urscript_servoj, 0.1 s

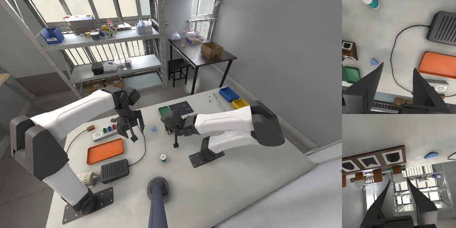R joints 50 -30 155 9 132 31, 297 -169 67, 86 -2 -51, 1 100 -2, 39. L joints 47 15 88 73 90 45, 261 40 117, 4 -5 -100, 3 100 -5, 75. Camera -88 -28 641, 60 -23 -76, -36 -93 0
servoj([0.8714, -0.5267, 2.7017, 0.1619, 2.3050, 0.5466]) # right
rq_move(121) # right
servoj([0.8134, 0.2679, 1.5321, 1.2746, 1.5626, 0.7812]) # left
rq_move(0) # left

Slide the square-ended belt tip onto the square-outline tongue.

servoj([0.7559, -0.3953, 2.4975, 0.3327, 2.2200, 0.5035]) # right
